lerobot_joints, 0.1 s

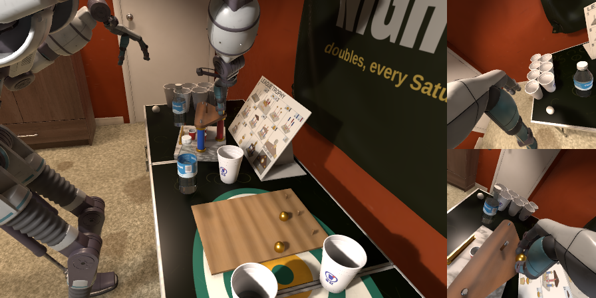R joints 135 4 -143 100 72 -2 40, 637 167 176, 1 1 -100, 28 96 1, 16, tips 21 39 153, 33 74 154, 9 77 155. L joints -15 31 62 143 48 -90 22, 314 583 284, 2 2 -100, -87 -50 -3, 119, tips 21 14 152, 30 -130 154, 6 -130 154. Torso joints 475. Base. Camera 333 -845 624, 26 81 -52, 96 -28 5
{"right_j1.pos": 135.3, "right_j2.pos": 4.1, "right_j3.pos": -142.5, "right_j4.pos": 100.4, "right_j5.pos": 72.0, "right_j6.pos": -1.8, "right_j7.pos": 40.4, "right_grip.pos": 14, "right_thumb_x.pos": 20.7, "right_thumb_y.pos": 38.7, "right_thumb_z.pos": 152.6, "right_index_x.pos": 33.4, "right_index_y.pos": 73.6, "right_index_z.pos": 153.9, "right_middle_x.pos": 9.0, "right_middle_y.pos": 77.0, "right_middle_z.pos": 154.6, "left_j1.pos": -14.9, "left_j2.pos": 31.3, "left_j3.pos": 62.0, "left_j4.pos": 143.1, "left_j5.pos": 47.8, "left_j6.pos": -90.0, "left_j7.pos": 21.8, "left_grip.pos": 100, "left_thumb_x.pos": 21.4, "left_thumb_y.pos": 13.5, "left_thumb_z.pos": 151.9, "left_index_x.pos": 29.9, "left_index_y.pos": -129.6, "left_index_z.pos": 153.6, "left_middle_x.pos": 5.8, "left_middle_y.pos": -130.1, "left_middle_z.pos": 154.5, "t1.pos": 475.0, "forward.pos": 0.0, "left.pos": 0.0, "turn_left.pos": 0.0}

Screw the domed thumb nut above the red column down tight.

{"right_j1.pos": 127.1, "right_j2.pos": 12.6, "right_j3.pos": -130.6, "right_j4.pos": 102.3, "right_j5.pos": 63.4, "right_j6.pos": -16.9, "right_j7.pos": 45.1, "right_grip.pos": 0, "right_thumb_x.pos": 23.7, "right_thumb_y.pos": 61.7, "right_thumb_z.pos": 145.6, "right_index_x.pos": 32.4, "right_index_y.pos": 65.6, "right_index_z.pos": 150.9, "right_middle_x.pos": 8.0, "right_middle_y.pos": 66.0, "right_middle_z.pos": 149.6, "left_j1.pos": -15.1, "left_j2.pos": 31.1, "left_j3.pos": 61.9, "left_j4.pos": 142.9, "left_j5.pos": 47.8, "left_j6.pos": -89.8, "left_j7.pos": 21.5, "left_grip.pos": 100, "left_thumb_x.pos": 21.4, "left_thumb_y.pos": 13.5, "left_thumb_z.pos": 151.9, "left_index_x.pos": 29.9, "left_index_y.pos": -129.6, "left_index_z.pos": 153.6, "left_middle_x.pos": 5.8, "left_middle_y.pos": -130.1, "left_middle_z.pos": 154.5, "t1.pos": 476.1, "forward.pos": -0.1, "left.pos": 0.2, "turn_left.pos": 0.0}
